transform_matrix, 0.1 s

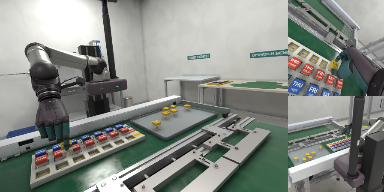R 603 -316 79, 0 0 -100, 100 -4 0, 14, tips 15 27 124, 15 67 125, 7 45 63, -10 43 56, -22 42 51. Base. Camera 1067 -345 286, -80 56 -21, 59 81 -8
matrix: 0.035 0.999 -0.004 0.603 0.999 -0.035 0.002 -0.316 0.002 -0.004 -1.000 0.079; gripper: 0.014; thumb: 0.015 0.027 0.124; index: 0.015 0.067 0.125; middle: 0.007 0.045 0.063; ring: -0.010 0.043 0.056; little: -0.022 0.042 0.051
base: 0.000 0.000 0.000

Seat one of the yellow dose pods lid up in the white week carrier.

matrix: 0.015 1.000 -0.003 0.607 1.000 -0.015 0.002 -0.372 0.001 -0.003 -1.000 0.078; gripper: 0.000; thumb: 0.016 0.042 0.121; index: 0.017 0.053 0.121; middle: 0.007 0.045 0.062; ring: -0.011 0.044 0.055; little: -0.021 0.041 0.051
